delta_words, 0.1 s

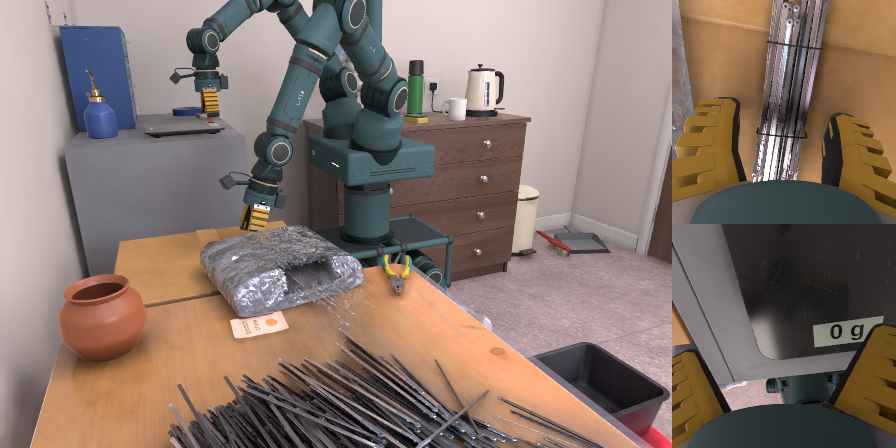R -362 149 1375, 0 100 0, -36 0 93, 87. L -202 373 1013, -31 94 -12, -35 0 94, 58. Camera 1104, -1 33 94, 100 2 0

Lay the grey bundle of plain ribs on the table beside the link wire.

R right 0 L left 4 down 10 near 1 tipleft 1 close 10
